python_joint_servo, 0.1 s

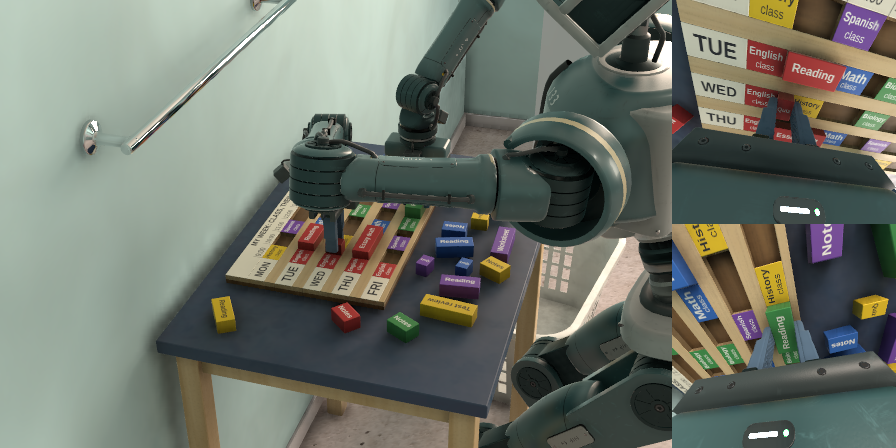R joints 117 13 -133 106 -68 50 151, 408 -59 41, 0 1 -100, -97 -23 0, 29. L joints 95 33 -108 98 93 -74 -104, 466 134 40, 0 0 -100, 22 -97 0, 20. Torso joints 274. Base. Camera -343 1368 983, 47 -71 -52, -85 -53 -3
right.servo_j([2.036, 0.226, -2.322, 1.841, -1.195, 0.880, 2.643])
right.gripper.move(0.029)
left.servo_j([1.667, 0.581, -1.890, 1.703, 1.621, -1.298, -1.813])
left.gripper.move(0.020)
torso.move(0.274)
base.move(0.000, 0.000, 0.000)

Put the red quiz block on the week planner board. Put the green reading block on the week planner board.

right.servo_j([2.026, 0.221, -2.329, 1.837, -1.204, 0.869, 2.647])
right.gripper.move(0.017)
left.servo_j([1.655, 0.579, -1.895, 1.702, 1.607, -1.288, -1.813])
left.gripper.move(0.012)
